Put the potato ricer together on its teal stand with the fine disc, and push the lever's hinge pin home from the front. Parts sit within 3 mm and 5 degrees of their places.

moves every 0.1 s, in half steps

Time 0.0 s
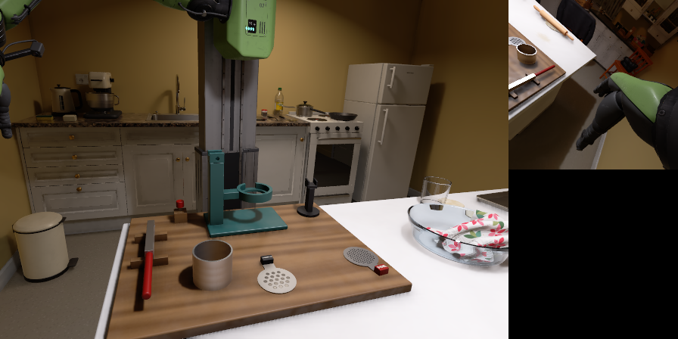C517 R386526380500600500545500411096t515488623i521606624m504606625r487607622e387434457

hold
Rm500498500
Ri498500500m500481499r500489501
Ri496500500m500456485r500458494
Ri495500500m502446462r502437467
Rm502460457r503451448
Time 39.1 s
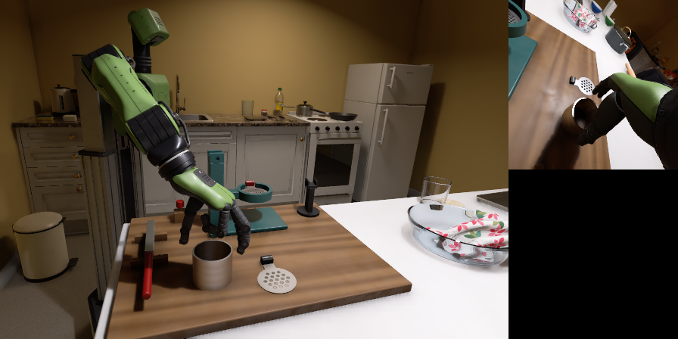C517 R483568370498600491599500485092t515494624i523600625m506601625r490540566e416495428

R502528501500510500500t500505500i500495500m500495500
R500524500498508499500m500495500
R500520500498506499500t500502500i500499500m500499500
R500516500500506500500t500507501i500497500m500497500r500500499
R502508501t500501500i500499500m500498500r500500501
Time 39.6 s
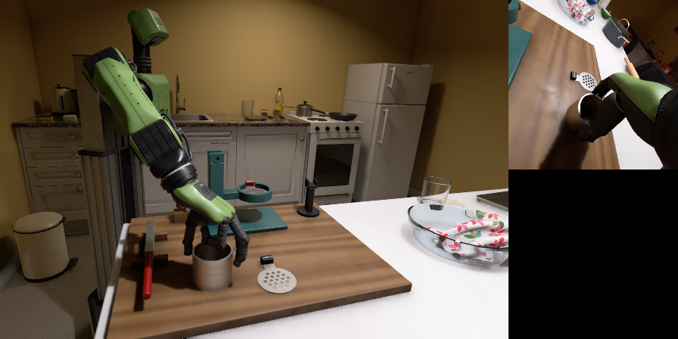C517 R483574370497599490598500478079t515502625i523594625m506595625r490540565e416496428

Rt500499500r500500501
R500500500
hold
Rt500502500i500498500m500497500
Rt500504500i500495500m500495500
Rt500504500m500495500
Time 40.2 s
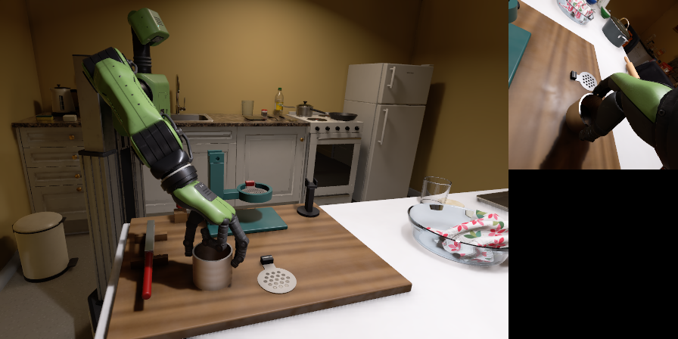C517 R483574370497599490598500478074t515502625i523591625m506591625r490540566e417496428

Rt500504500i500496500m500495500
Rt500504500i500495500m500495500
Rt500504500m500499500
Rt500501500i501500500
Rt500506500i500498500m500497499r500500498
Rt500512500i500496500m500494499r500500497
Rt500513500i499494500m500493499r500500497
Rt501514500i499493500m500492500r500500497
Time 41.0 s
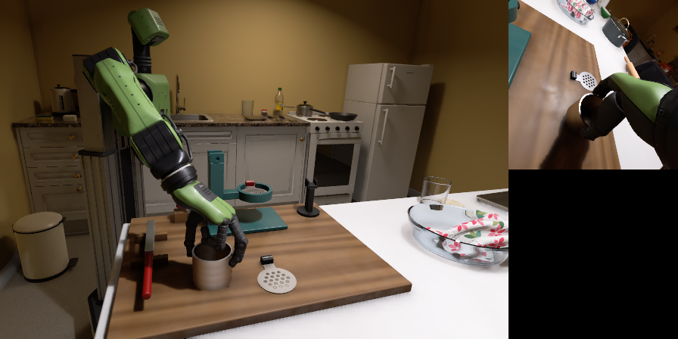C517 R483574370497599490598500478068t515505624i524588625m506588625r490540563e416497428

Rr500500497
Rr500500497
Rr500500497
hold
R502498501t500514500m500493499r500501497
R502482501500494500500
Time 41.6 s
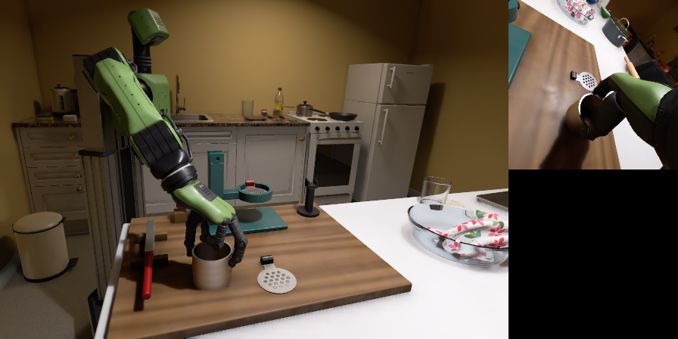C517 R483574370497599490598500478067t515505625i524587625m506587625r490541558e417496428

R502460501500486500500
R512442517501478498500r500501499
R527434540504472498500
R540432559502470497500
R544436573504468495500r499501499
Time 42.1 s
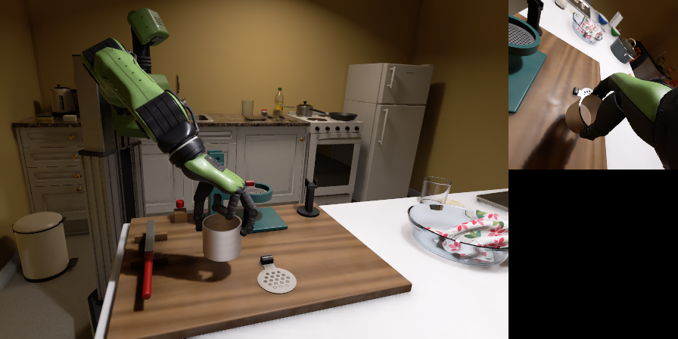C517 R488561377501600492600499498067t515505625i524587625m506587625r490542556e417491429

R542440582504468495500
R539444587504468495500
R534450593501468496500
R530458598501468496500
R525466601500468497500
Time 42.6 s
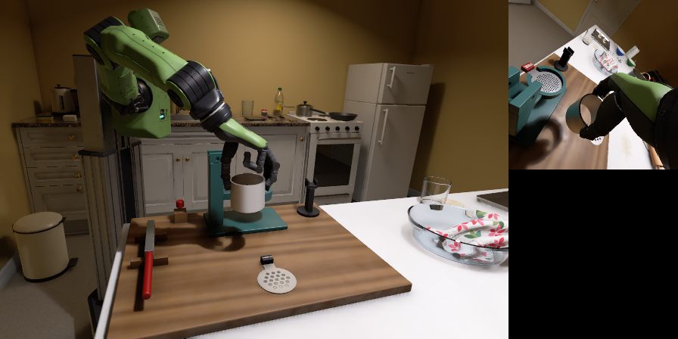C517 R498548397506600494597495524067t515505625i524587625m506587625r489543556e417479434

R519474605498468499500
R513488602497470500500
R508498593496474502500
R503506577496478505500
R501510560496482505500
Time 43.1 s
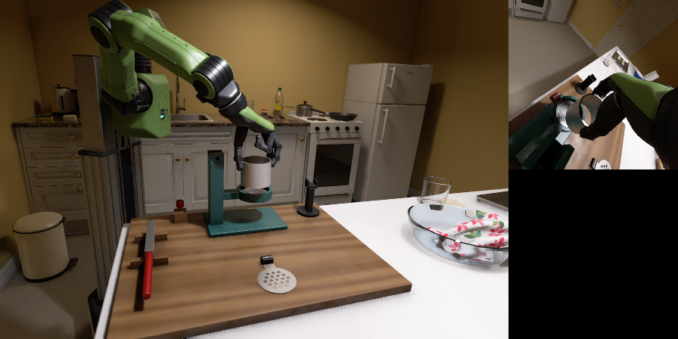C517 R502545423507599493588497548067t515505625i524587625m506587625r489543556e417470439

R500506536498490503500
hold
hold
R498500499
hold
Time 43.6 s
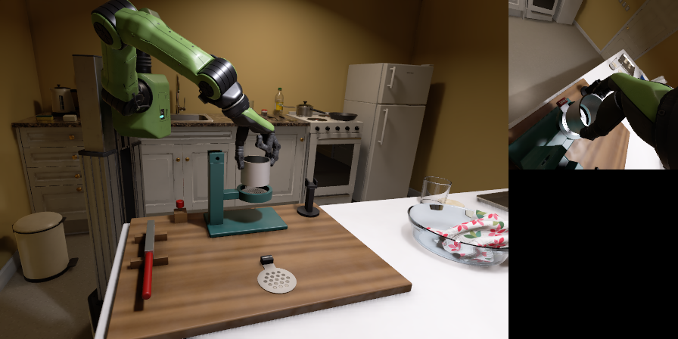C517 R502546429506599491584500554067t515505625i524587625m506587625r489543556e418469441

R500504500
R500508500
R500510500499500502500
R500510500
R502512501497500500500
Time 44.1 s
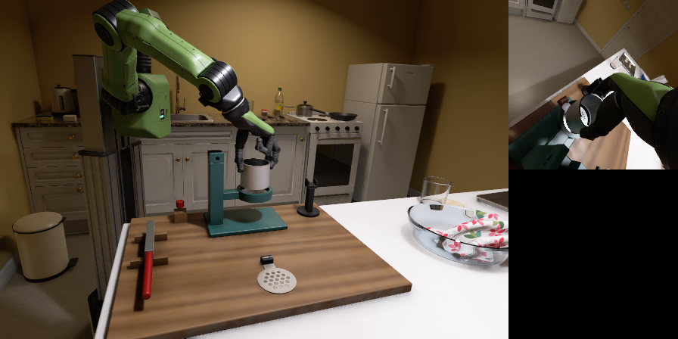C517 R502548428505599491585500553067t515505625i524587625m506587625r489543556e419470441

R499512502
R499510502t499514499
R499508502500502500500
R500506500
R500506500500502500500
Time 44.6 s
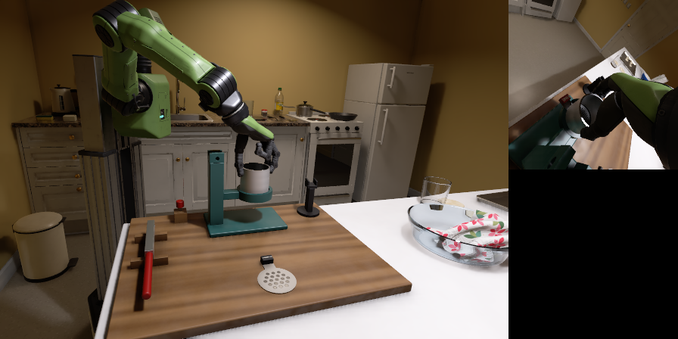C517 R502551429505599490585501553067t515505624i524587625m506587625r489543556e419470440

R500506500
R500508500500502500500
R500508500500504500500
R502508501
R500506500
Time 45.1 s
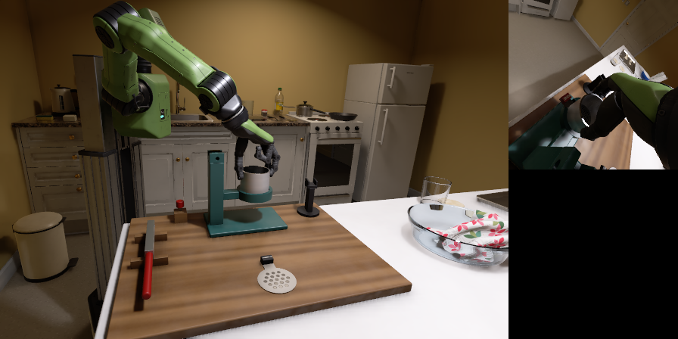C517 R502553428505599490586501551067t514505624i524587625m506587625r489543556e420471440

R500504500
R500502500500502500500
hold
R500502500500500500500
hold
Rt501512500i499494500m501493499
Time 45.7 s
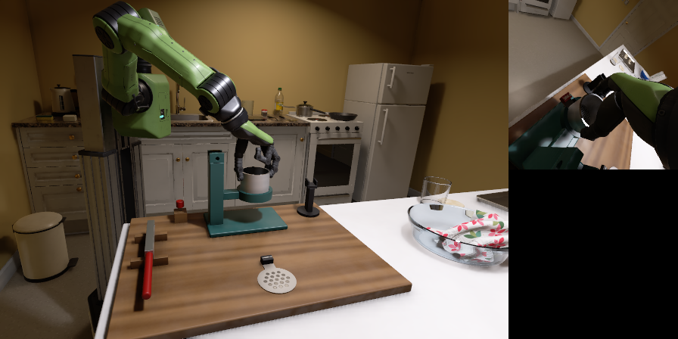C517 R502553428505599490586501550067t514505624i524587625m506587625r489543556e419471440

Rt500505500i500498500m500497500
Rt500499500i500501500m500501500
Rt500498500i500502500m500502500
Rt500497500i500503500m500503500
Rt500496500i500504500m500504500
Rt500493500i500508500m500508500r500499504
Ri500506500r500499505
Rr501499505
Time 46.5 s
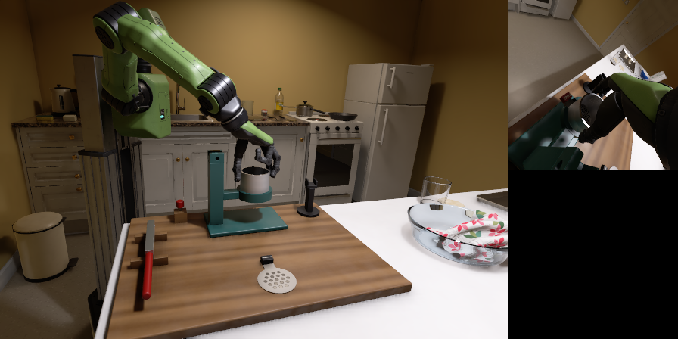C517 R502554428505599490586501550083t515498624i524596625m506595625r489542558e420471440

Rm500501500r501499505
Rr500499505
Rr500499504
hold
hold
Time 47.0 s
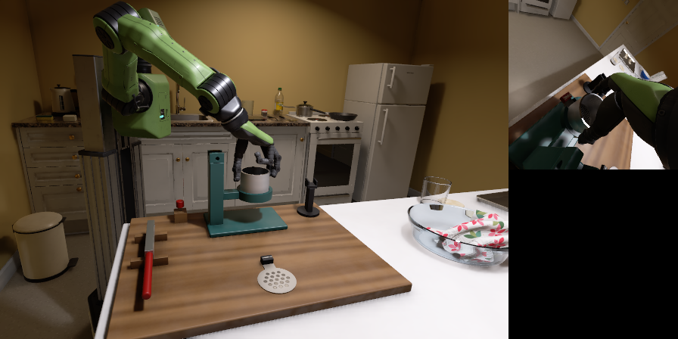C517 R502554428505599490586501550087t515496624i524597625m506597625r490540566e420471440

R500480500503500500500
R500458503506500502500
R497446513512504504500
R495450526516508505500t500505500i500496500m500496500
R491470547521514506500t500513500i500488500m500488500
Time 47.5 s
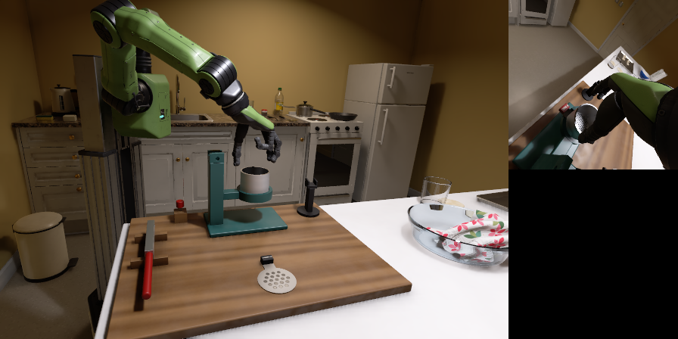C517 R501543432502600499588499547081t515499624i524594625m506595625r490540566e418468441

R489492563522520507500t500513500i500488500m500488500
R486512573524522509500t500512500i500488500m500488500
R483524573524524509500t500511500i500489500m500489500
R482532568521524509500t500504500i500498500m500498500
R483534560517522508500i500498500m500498500
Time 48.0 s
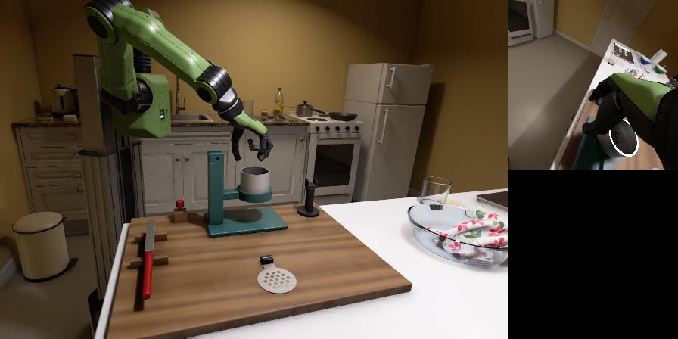C517 R497548451496598519596498528050t515515624i524579625m506580625r490540566e414465442

R486528550513516506500
R489520537510512503500t500504500i500496500m500496500
R492510519506508502500t500503500
Rt500503500
Rt501508499i500496499m500496499r500500498
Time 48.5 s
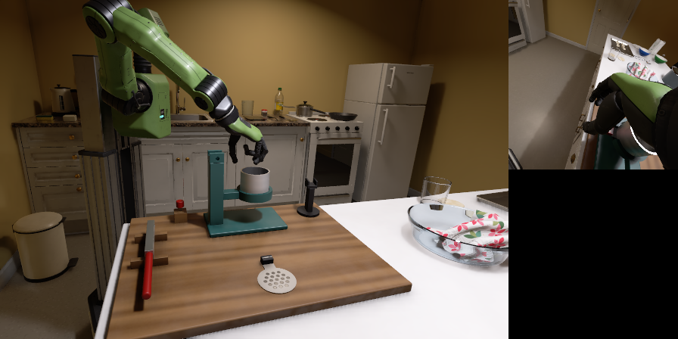C517 R495552458496597525598499520044t515517624i524575625m506576625r490540566e414465441

Rt500502500i500499500m500499500r500500501
Rt500499500i500501500r500500501
B507500504
Rm500501500 B520500511
B535501520
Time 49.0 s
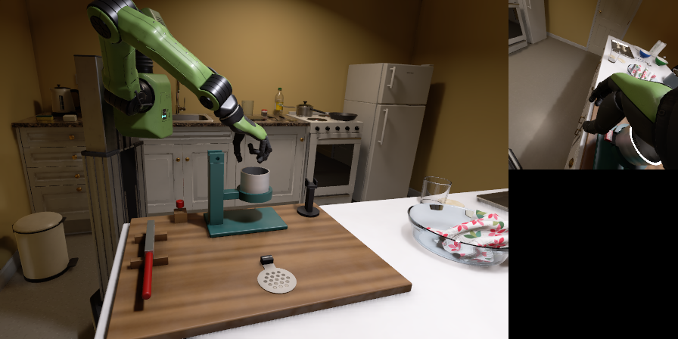C517 R498551459496597525598499521042t515518624i524575625m506575625r490540566e418465441

B547501527
R509504502 B556502531
B562502534
B563502535
B562502534
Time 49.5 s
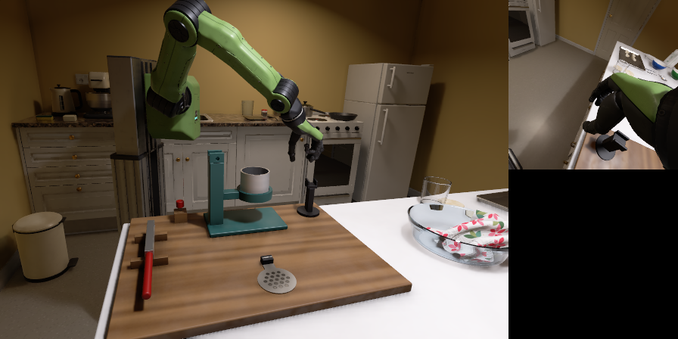C517 R542552470492597524594499533043t515518624i524576625m506576625r490540566e459465443

B557502532
B549501527
B537501519
B523500513
B509500504
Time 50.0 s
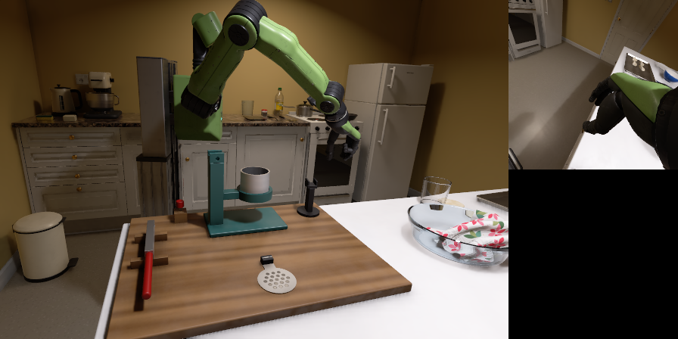C517 R568552480490597524591500540043t515518624i524576625m506576625r490540566e491465447

B501500489
B499500471
R497500498 B499500453
R501502496 B500500441
B500500436
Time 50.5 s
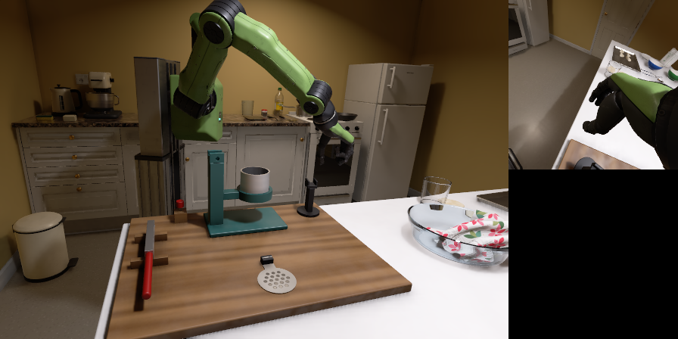C517 R558552465493597525596500529043t515518624i524576625m506576625r490540566e479465441

B500500438
B500500448
B500500463
B500500482
R503500502
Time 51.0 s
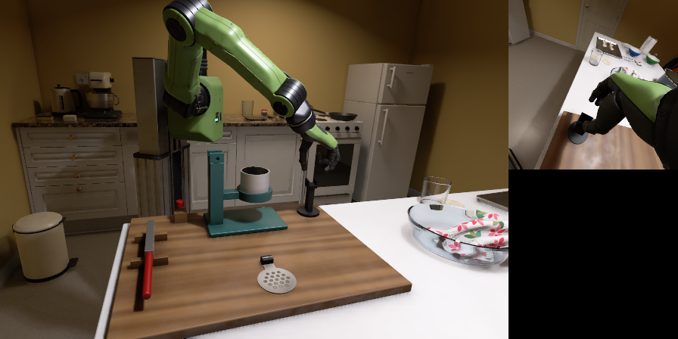C517 R543552445497597526599499513043t515518624i524576625m506576625r490540566e461466435

R502500504
hold
hold
hold
R497504500503500500500
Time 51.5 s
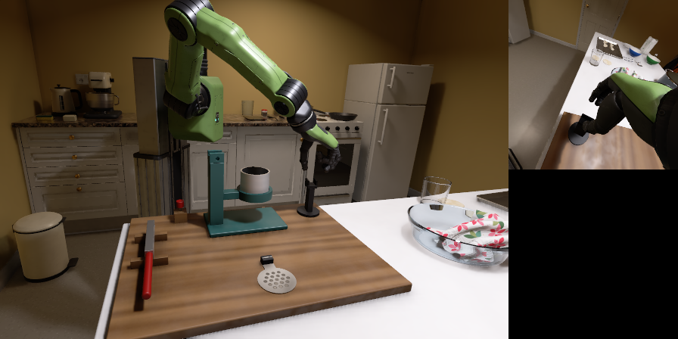C517 R544552446497597526599499514043t515518624i524576625m506576625r490540566e462465435

R496510499503502500500
R492518497506504499500
R492524497506504499500
R493528499503504500500
R496526499500504500500t500504500i500496500m500496500
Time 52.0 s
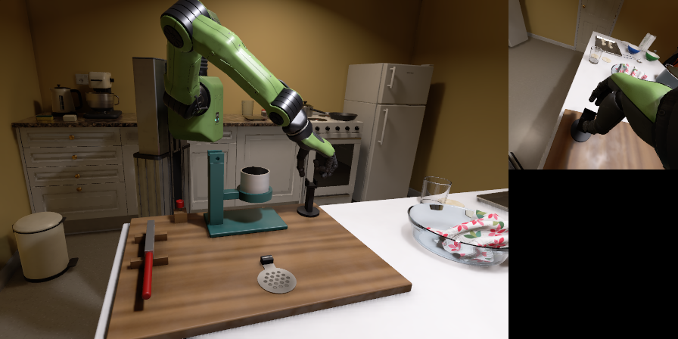C517 R542557446498596529599499510043t515518624i524575625m506576625r490540566e460469432

R499524502498506499500t500503500i500499500m500498500r500500499
R499522502497506500500t500508499i500497500m500496499r500500498
R499518502497504500500t500501500i500499500m500499500r500499500
R500514500497502500500t500504500i500497500m500497500r500500499
R502508501t500498500i500501500m500501500r500500501
